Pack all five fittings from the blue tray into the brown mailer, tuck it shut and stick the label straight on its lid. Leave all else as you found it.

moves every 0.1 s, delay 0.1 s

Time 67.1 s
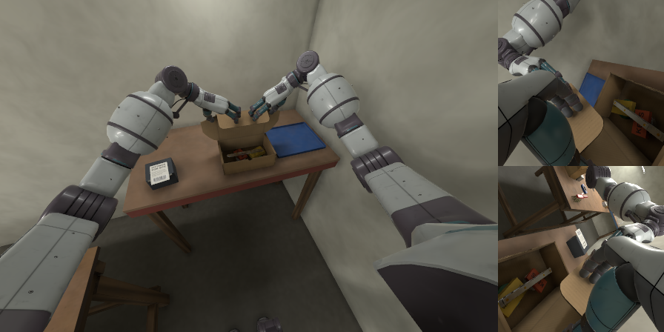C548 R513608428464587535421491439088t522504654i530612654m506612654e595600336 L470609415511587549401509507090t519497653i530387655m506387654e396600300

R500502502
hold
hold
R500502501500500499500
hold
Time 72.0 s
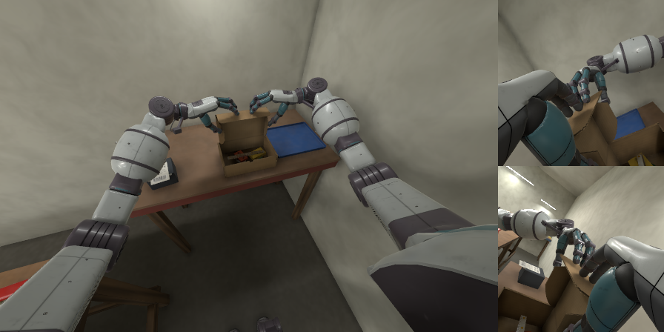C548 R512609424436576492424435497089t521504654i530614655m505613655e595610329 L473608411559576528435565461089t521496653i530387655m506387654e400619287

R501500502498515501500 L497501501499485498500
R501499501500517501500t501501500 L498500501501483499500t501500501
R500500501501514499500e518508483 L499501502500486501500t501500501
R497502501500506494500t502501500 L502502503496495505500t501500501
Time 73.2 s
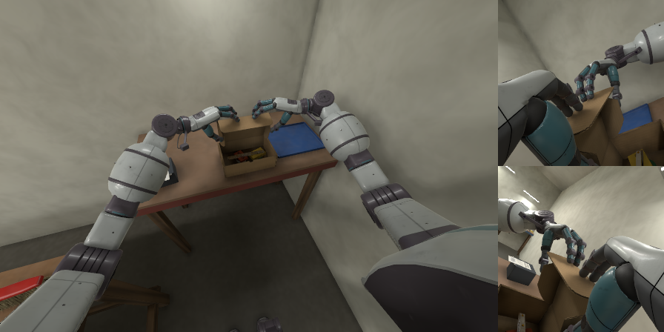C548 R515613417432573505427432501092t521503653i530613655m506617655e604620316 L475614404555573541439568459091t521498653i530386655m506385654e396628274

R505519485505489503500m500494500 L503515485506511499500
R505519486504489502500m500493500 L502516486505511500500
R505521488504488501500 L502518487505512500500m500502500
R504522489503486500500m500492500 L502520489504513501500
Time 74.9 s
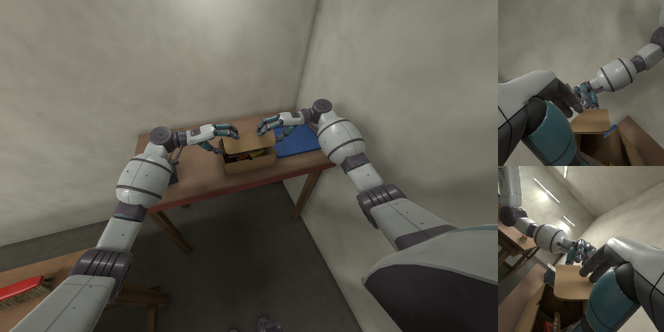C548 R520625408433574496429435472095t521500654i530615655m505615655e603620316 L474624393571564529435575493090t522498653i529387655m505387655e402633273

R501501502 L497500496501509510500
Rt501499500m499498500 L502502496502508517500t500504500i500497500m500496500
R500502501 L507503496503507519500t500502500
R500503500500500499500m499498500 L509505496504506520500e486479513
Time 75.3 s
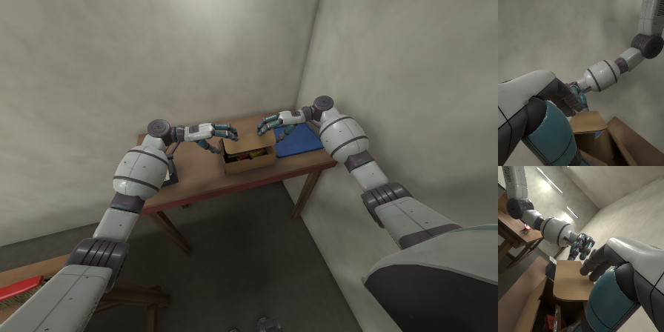C548 R521625409437577499426439473100t521497654i530618655m506617655e605619316 L473625391566572522426567503097t522501653i529384655m505384655e399627278

R500504499501499498500 L508509495505505520500
R500508497502496496500m500498500 L508512495505504521500
R499511495503494494500 L509516495504503522500
R499512495503493494500m500498500 L508516497503499522500
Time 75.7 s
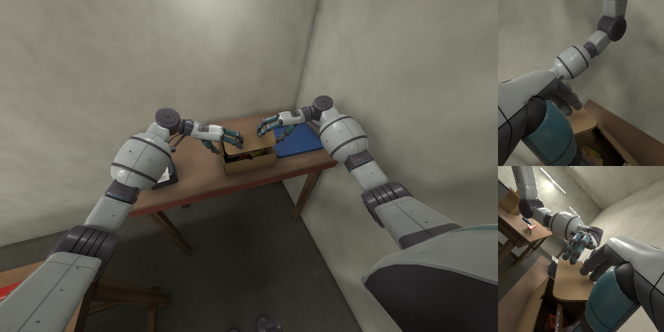C548 R521626408438578499425441470100t521497654i530618655m505618654e605618317 L476629389543587524410541513100t521502653i530382655m505382655e394619283

R499511495503494494500 L507516499502496520500
R499509495503496494500 L505513500501495515500
R499506496503497495500 L504509500501496510500m500501500
R499504498m499500500 L502505500
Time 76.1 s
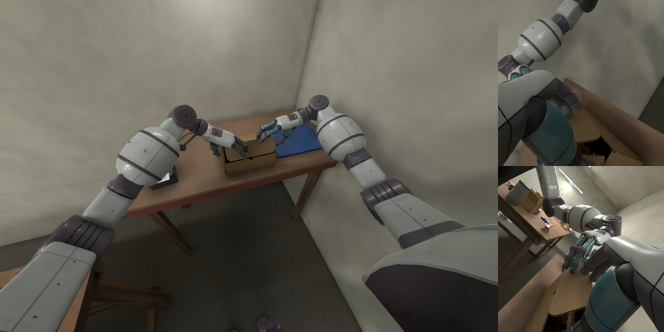C548 R521630405445583498424448461100t521497654i530618655m506617654e605617318 L478636388516595528401513510100t521502653i530382655m506381655e392614286

Rm500501500 Lm500501500
L499501501500500500500
hold
R500501501 L500501500500500499500
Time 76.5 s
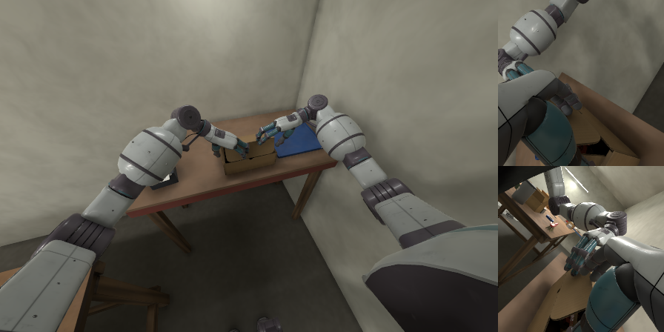C548 R521631405446584498424450459100t521497654i530618655m505617654e605617318 L478637388512595529401509509100t521502653i530382655m506381654e392614287

R502503503497502505500m501501501 L502502500499501494500
R504505505494504511500 L503504501498502489500
R505508507492505514500 L503505501498502487500
R504506508493504513500 L503504502499500488500
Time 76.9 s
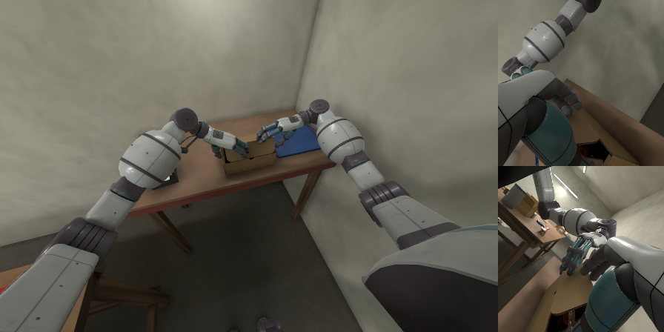C548 R522632407436576494429438466101t522497654i530618655m506619655e602620317 L480638388525593526403523511100t521502653i530382655m506382654e394618285

R501505504 L503504504500494494500
R499502500500500500500 L503503506500489500500
L502501504500491502500
R500501499
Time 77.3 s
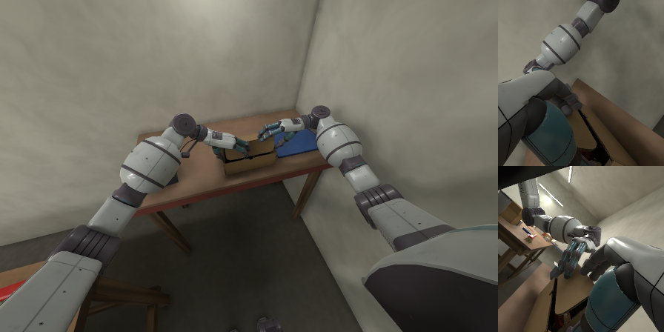C548 R522633407432573493432433469101t521497654i530618655m506619655e601622316 L481639390526592528404527502100t521502653i530382655m506382654e395620282

Rm500499499
Rm500498499
Lm499500500
Rm500497500
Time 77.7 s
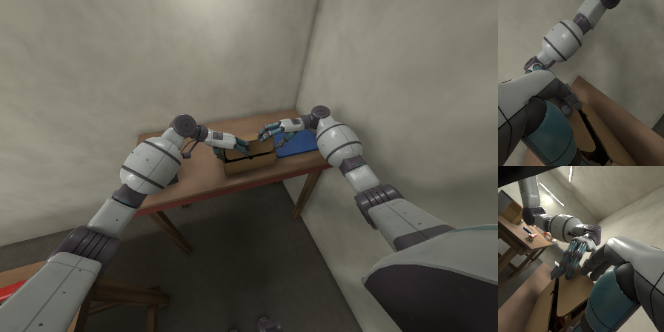C548 R522633407432573493432433469101t522497654i530618655m506620654e601622316 L481639390526592529404527500100t521502653i530382655m506382654e394621282

R499501499501499498500 L500501501500499502500
R496503498504496491500 L502504501500500508500m498501500
R493505497507493486500 L502505500500501511500
R493506496508493485500 L502504499500503509500
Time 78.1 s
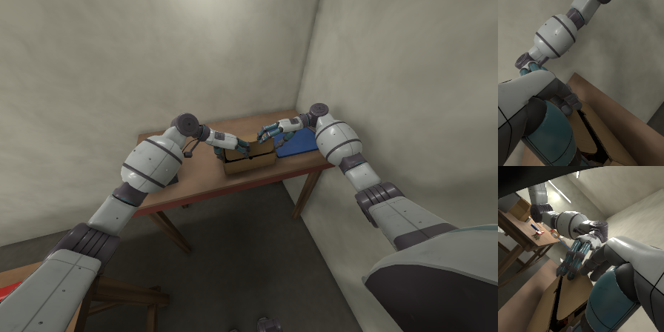C548 R521634407438578494428440464101t522497654i530618655m505618654e601620317 L481640390519594529402519501100t521502653i530382655m506382654e394619283

R495507495508495486500m501498501 L500503499500504505500m499500500
R497504496508497487500e510490503 L498499498500505504500
R499501497508498488500 L496497497501504505500
R500500498509498489500 L496497497501504505500
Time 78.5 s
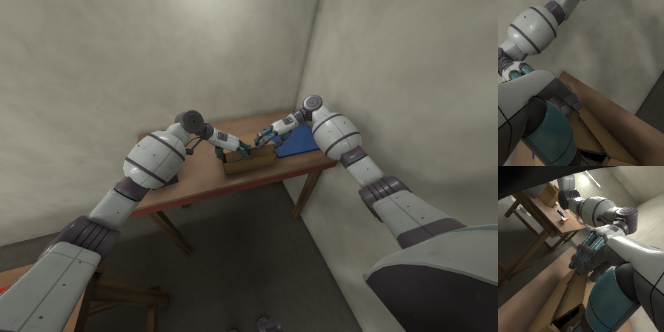C548 R520637405455589501421460453100t522497654i530618655m505617654e603616320 L480641389512595528401511508100t521502653i530382655m505381654e394616286

R500502498508498490500m501500500 L497499497500504504500
hold
Lm501500500
R500501500500500500500m501501500 L500500500
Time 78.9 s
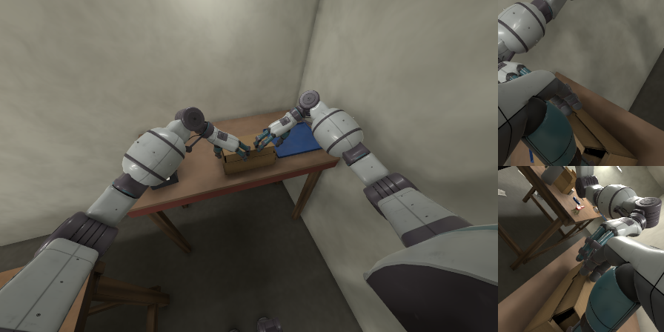C548 R521637405465593508418473449100t522497654i530618655m506617655e607613320 L479640388509595529401506512100t521502653i530382655m505382654e393614288

R500500500
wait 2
R500500499
L500499499
R501500499
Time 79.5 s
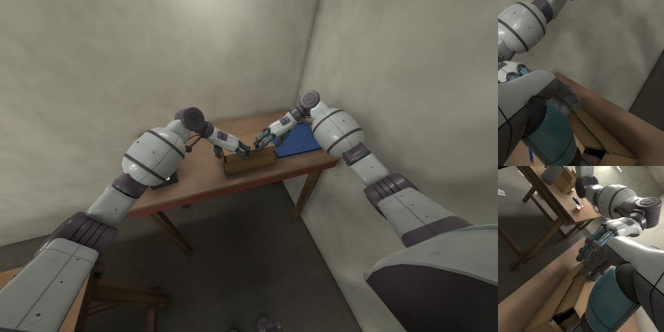C548 R520637405465593508418473449101t522497654i530618655m506618655e607613320 L479640388509595528401506512100t521502653i530382655m506382654e393614288

hold
hold
L500496492e494498497
R499500500500500498500 L500490485t500499500i500501500m500502500e489497495
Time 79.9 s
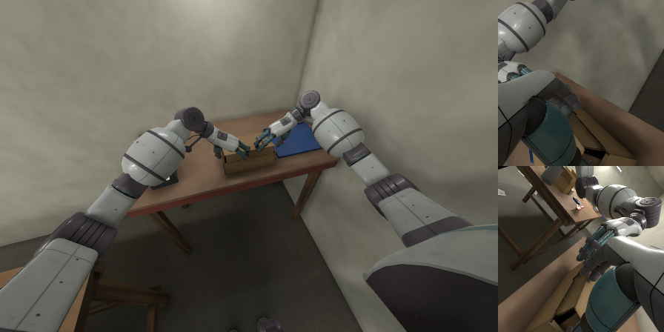C548 R521637405465593508418473449101t522497654i530618655m506618655e607613320 L479640388509595528401506512100t521502653i530382655m506382654e393614288

R499499500497500492500 L497478486t500495500i500505500m500505500
R498500500494501485500m499500500 L491471489500502502500t500492500i500508500m500509500
R498502500493502482500 L473478487499509510500t500490500i500510500m500510500
R498507500492502481500 L456494482498516518500t500489500i500511500m500511500
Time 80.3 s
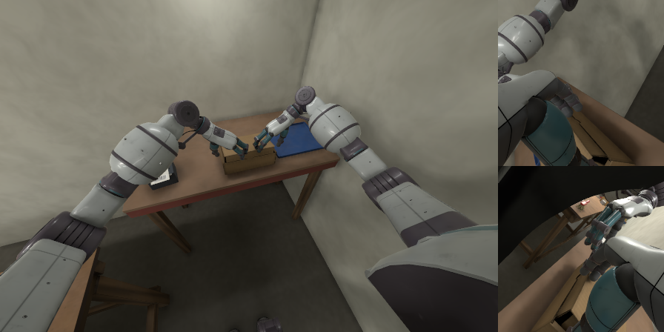C548 R521637405482598502414485451101t522497654i530618655m506619654e604609325 L474629381504596529401499517085t522495653i529390655m506390654e386608287

R498510500490502482500 L447503478499520522500t500489500i500511500m500511500
R497508500490502484500m500498500 L445504475501521523500t500490500i500511500m500512500
R497508500491502486500 L445504473503521523500t500491500i500511500m500512500
R498507500493502488500 L445504471505521522500t500491500i500511500m500511500
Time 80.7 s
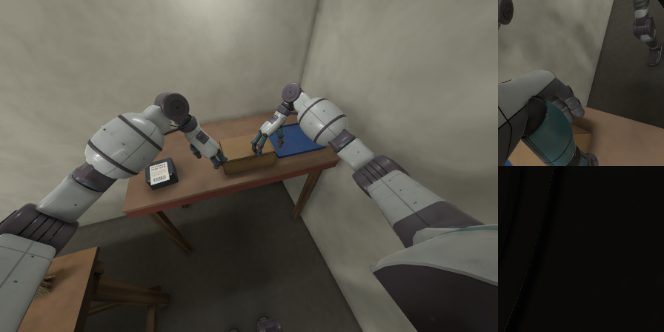C548 R521640404503599489411498455101t522497654i530618655m505619654e599605331 L453631372485594532413472541062t522484653i529402655m506402655e377600285

R499506500496501492500 L445505472506520521500t500491500i500511500m500511500
R499506499 L444508473507520520500t500491500i500505500m500505500
Rm500498501 L444513475509519519500t499500500m500501500
R501504499 L443517478510518519500t500492498i500507498m500504499
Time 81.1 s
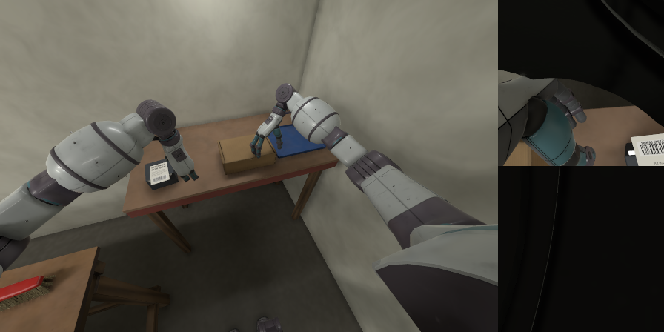C548 R521642404511598484410503456101t522497654i530618655m506618654e594604334 L429633361471582549441444559040t522474654i529413655m506413655e363592275

L443520481510518517500t500499500i500502500m500502500
R501504500m501499501 L447520485510516514500t500496500
L467513491507509509500t501491499i500504500m500502500
Rm501500501 L489504497t502477494i500514496m500507497
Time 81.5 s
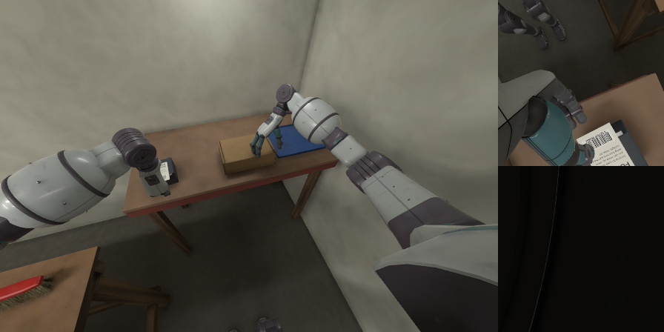C548 R521642404510598484410502456100t522497654i530618655m505617654e594604334 L406640354468566568471425559036t521471653i529415655m506415654e349588255

Lt499500500i501500500m499500500
L502500502499500500500t499507502i500494501m500498501
hold
Rm500500501 Lt500505501i500496501
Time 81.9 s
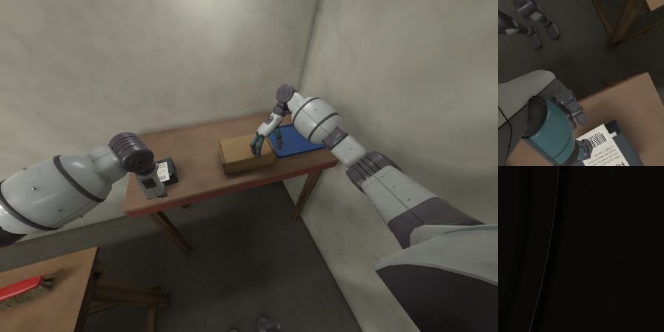C548 R521642404510598484410502456101t522497654i530618655m506619654e594604334 L405640354468565569473424559030t521467653i530417654m506416654e347587251

Lm500499500
Rm500500501
hold
L500500502
L500500502
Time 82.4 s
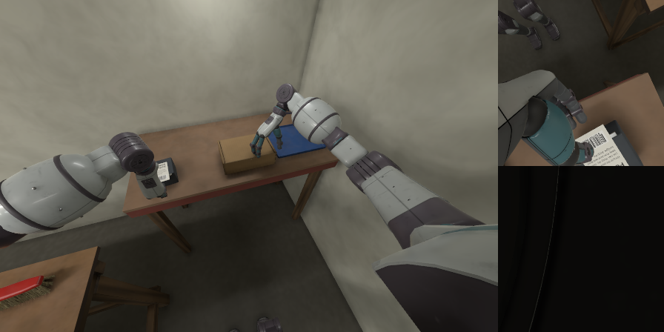C548 R521642404510598484410502456101t522497654i530618655m506618654e594604334 L405640354468565569473424559034t521469653i530415655m506415655e347587252

hold
hold
R501491501 L498509507501501500500
R501479505501500498500e505483508 L497517514501502500500
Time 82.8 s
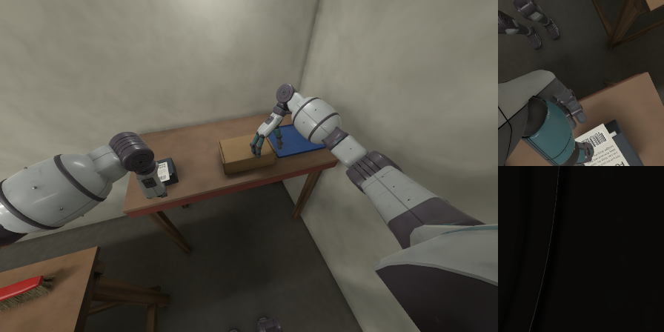C548 R521642404510598484410502456101t522497654i530618655m506618655e594604334 L405641355468565569473424559034t521469653i530415655m506415655e347587252

R502475519504502499500e506473513 L496517515
R504480529506504499500m500500499e501476512 L495512512
R503490521505503499500 L497508507500501500500e501499503
hold
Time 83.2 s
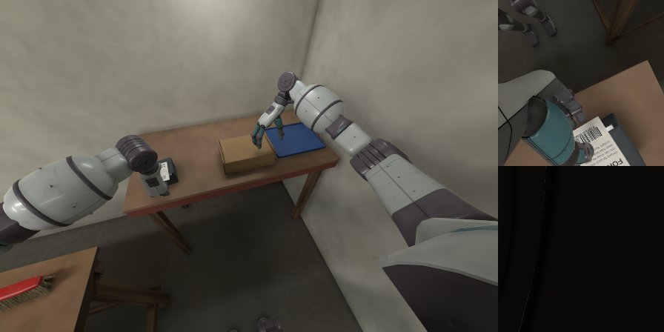C548 R522633412512599489409506460101t522497654i530618655m506618655e595596338 L403647360469564570474424559034t521469653i530415655m506415655e349589253

R500500500 L500499500
Lt500498500i500503500m500502500
Lt500495500i500506500m500505500
Li500506500m500505500
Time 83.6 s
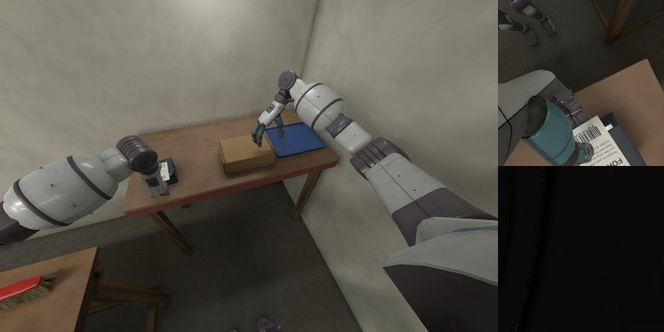C548 R522632413512599490409507460101t522497654i530618655m506618654e595595339 L403647360470564570474423559030t521467653i530417655m506417655e349589254

Lt500496500i500506500m500505500
Lt500496500i500506500m500505500
Lt500496500i500506500m500505500
Lt500496500i500506500m500505500
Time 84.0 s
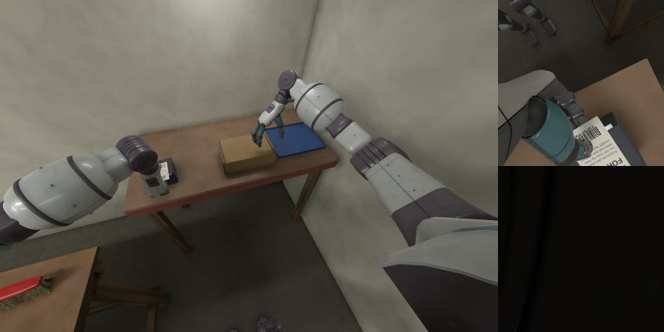C548 R522632412512599490409507460101t522497654i530618655m506618654e595595339 L403647360470564570474423559019t521463653i530424655m506422655e349589254

Lt500496500i500506500m500505500
Lt500496500i500507500m500505500
Lt500496500i500507500m500505500
Lt500496500i500506499m500505500
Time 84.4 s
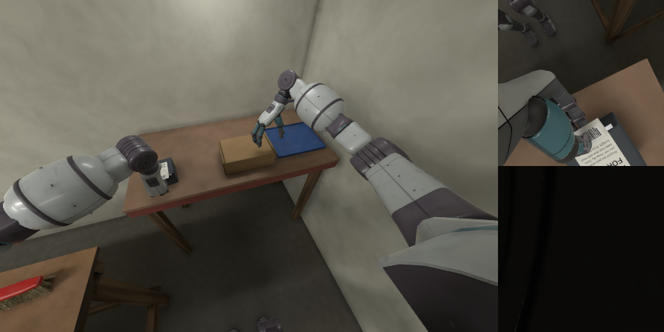C548 R522632412512599490409507460101t522497654i530618655m506618654e595595339 L403647360470564570474423559008t522458653i530431655m506428655e349589254

Lt500496500m500505500
Lt500496500m500505500
Lt500499500m500501500
Lt500496499i500504499m500500499
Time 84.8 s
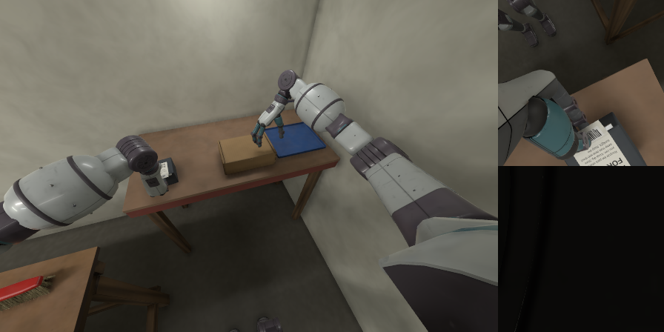C548 R522632412512599490409507460101t522497654i530618655m506618654e595595339 L403647360470564570474423559000t522454653i530435655m506434655e349589254

Lt501492497i500507498m500501498
Lt501489496i499509497m500502498
hold
Lt501489497i499509497m500503500
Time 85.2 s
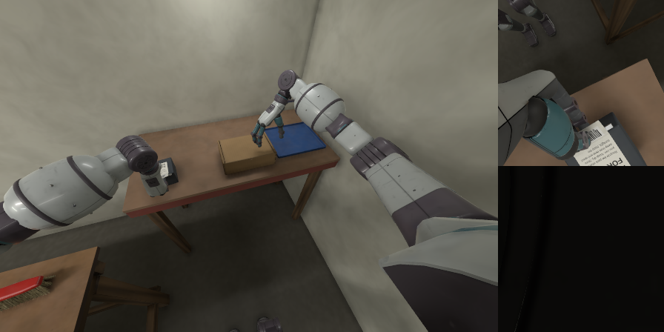C548 R522632412512599490409507460101t522497654i530618655m506618654e595595339 L403647360470564570474423559000t522453653i530436655m506435653e349589254

hold
hold
hold
L500501499
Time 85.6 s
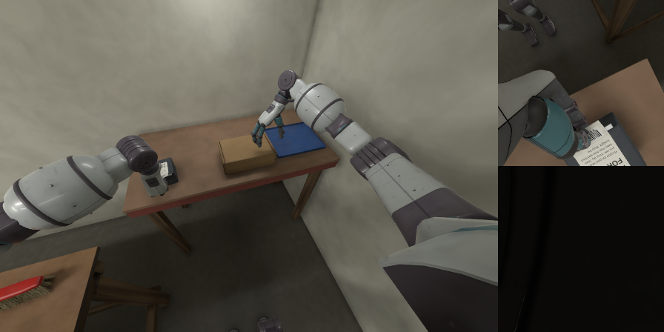C548 R522632412512599490409507460101t522497654i530618655m506618654e595595339 L403647360470564570474423559000t522453653i529437655m506436654e349589254

hold
hold
hold
R503499521504504500500 L500490499
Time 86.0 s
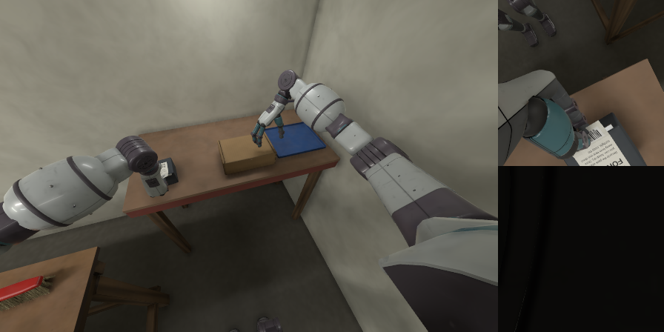C548 R522632412512599490409507460101t522497654i530618655m506618654e595595339 L403647360470564570474423559000t522453653i529437655m506436654e349589253

R506498542508507499500 L500480499
R507497551510507498500 L500470500
R506499547510506498500 L500466500
R504499530507504499500 L501458502
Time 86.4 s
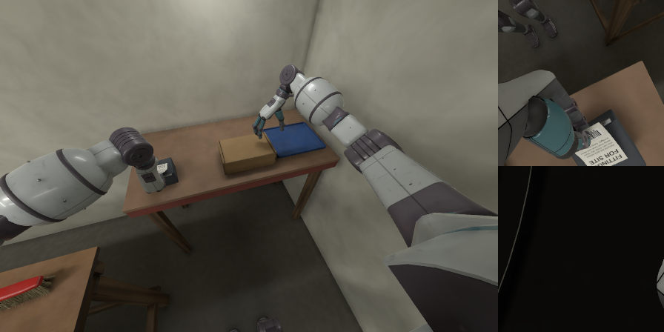C548 R524632429513599499406512469101t522497654i530618655m506618654e590591343 L403638360470564571474423559000t522453653i529438654m506435654e348586254

L506455503
R501500501 L521461510i500506498m501503498
L537472519500501501500
L548486526500502501500
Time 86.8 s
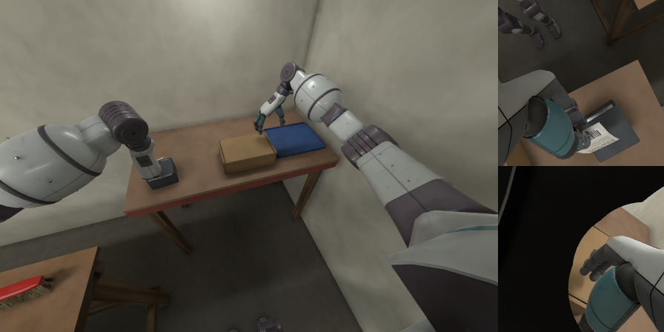C548 R525631435513599503405514472101t522497654i530618655m506618654e587588345 L409621363470564571474423559000t522453653i530437655m506436654e349581260

L553495530500502500500
L555500529500502500500
L555499528500502500500
L555499527501503500500
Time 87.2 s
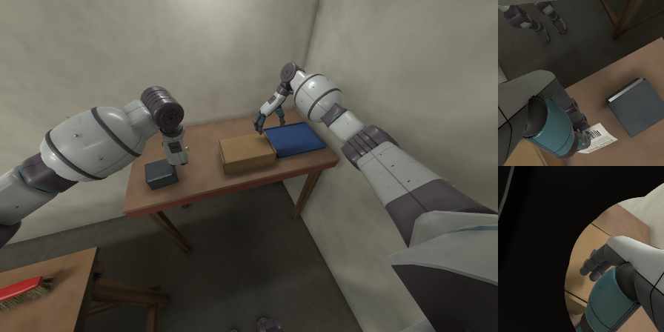C548 R525631435514599503405514472101t522497654i530618655m506618654e587588344 L431618375472564571476423560000t522453653i530437655m506436654e362582280

L555499528501503500500
L555499528
L555500528500502500500
L554501528500503500500
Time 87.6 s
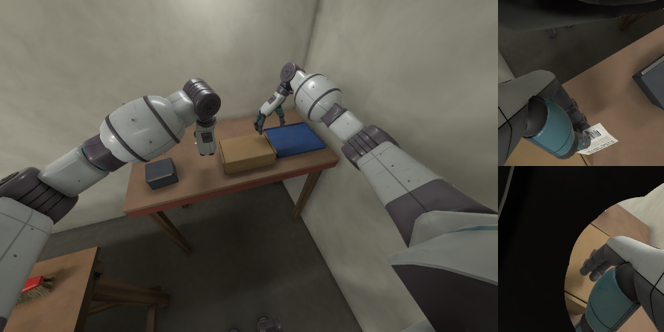C548 R525631435514599504405514472101t522497654i530618655m506618654e587588344 L455618387474564572478423561000t522453653i530437655m506436654e381583298

L554499528501503500500
L554499528501503500500
L555500527
L555499528501503499500
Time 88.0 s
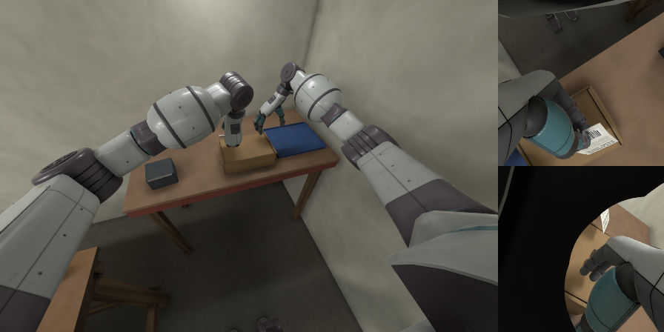C548 R525631435514599504405514472101t522497654i530618655m506618654e587588344 L479618400476564573481423561000t522453653i530437655m506436654e402581312

L551499526501503499500
L531500516
L510500505
hold
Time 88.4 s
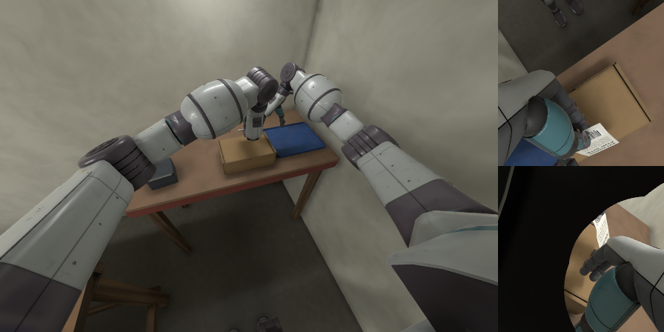C548 R525632435513599503405514472101t522497654i530618655m506618654e587588344 L496618408478564573482423562000t522453653i530437655m506436654e421578320

hold
L499500500
hold
R502501501 L502501501
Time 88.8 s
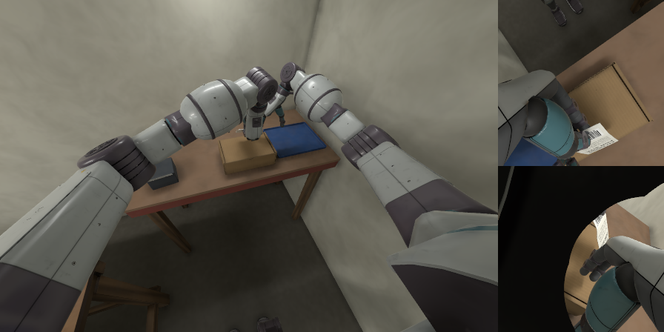C548 R525631435514599504405514472101t522497654i530618655m506618654e588588345 L496618409479564574482423561000t522453653i530437655m506436654e422578320

hold
R500500500 L500500501
hold
hold
